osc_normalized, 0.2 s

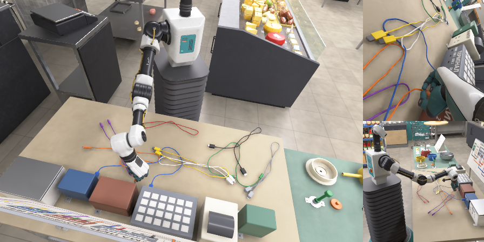R 612 -415 35, 7 -33 -94, 51 82 -25, 0, tips 17 37 106, 19 53 108, 7 45 64, -10 43 57, -22 42 52. Base. Camera 1044 -401 910, -60 26 -75, 32 95 7

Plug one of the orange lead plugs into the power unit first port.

[0.009, -0.002, -0.013, -0.008, 0.002, 0.020, 1.00, 0.000, 0.000, 0.000, 0.000, 0.000, 0.000, 0.000, 0.003, -0.008, 0.000, 0.000, 0.000, 0.000, 0.000, 0.000, 0.000, 0.000, 0.000]
